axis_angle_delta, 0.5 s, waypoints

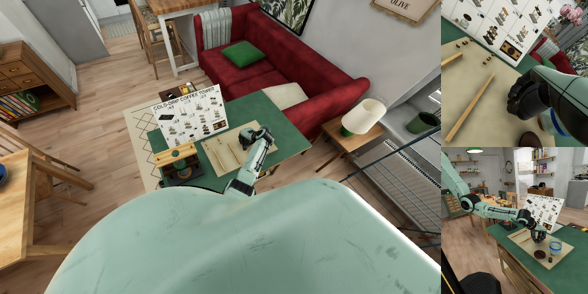R 435 -496 41, 0 0 -100, 96 -26 0, 11, tips 20 43 148, 31 73 149, 8 73 150, -13 50 70. Camera 84 -41 953, 40 -30 -86, -60 -80 0

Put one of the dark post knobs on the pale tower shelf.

position: 0.8 2.5 9.4; rotation: 0.16 -0.18 0.97 1.4; gripper: 0.0; thumb: 0.2 2.3 -0.9; index: -0.3 -1.1 -0.4; middle: 0.0 -1.3 -0.6; ring: 0.0 0.1 -0.2
